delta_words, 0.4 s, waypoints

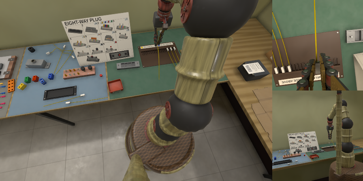R 137 561 605, -1 100 0, -100 -1 -8, 9. Base. Camera 736, 0 91 42, 100 0 0

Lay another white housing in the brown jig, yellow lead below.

R right 85 down 22 away 39 ccw 9 close 2
